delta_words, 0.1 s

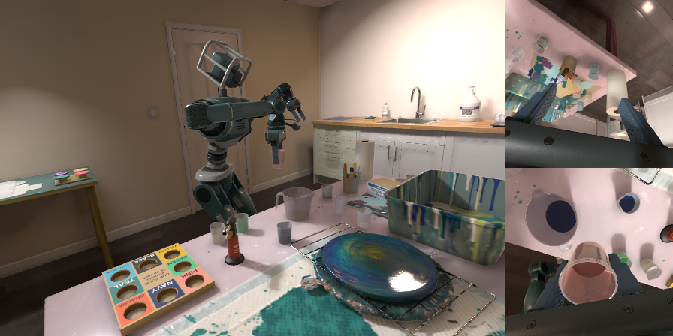R 87 252 1023, 0 100 0, -35 0 -94, 55. L 279 150 1567, 44 86 -25, 50 0 87, 87. Base. Camera 539, -2 26 96, 100 7 0

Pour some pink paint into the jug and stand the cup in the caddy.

R away 1 tipaway 0 close 7 L away 1 tipaway 0 B484498460
